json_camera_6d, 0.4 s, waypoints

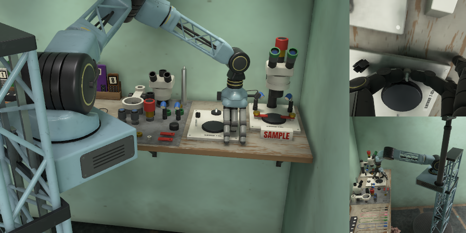R 226 45 1544, 0 91 42, -3 42 -91, 11, tips 0 -19 158, 30 100 174, 0 15 160, -30 100 174. Base. Camera 717, -1 -90 -43
{"arm": {"position": [0.226, 0.045, 1.544], "rotation": [1.000, 0.011, -0.025, -0.027, 0.419, -0.907], "gripper": 0.011, "thumb": [0.000, -0.019, 0.158], "index": [0.030, 0.100, 0.174], "middle": [0.000, 0.015, 0.160], "ring": [-0.030, 0.100, 0.174]}, "base": [0.000, 0.000, 0.000]}

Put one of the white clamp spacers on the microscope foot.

{"arm": {"position": [0.226, 0.046, 1.544], "rotation": [1.000, 0.010, -0.025, -0.027, 0.419, -0.907], "gripper": 0.022, "thumb": [0.000, -0.026, 0.158], "index": [0.030, 0.104, 0.172], "middle": [0.000, 0.022, 0.160], "ring": [-0.030, 0.104, 0.171]}, "base": [0.000, 0.000, 0.000]}
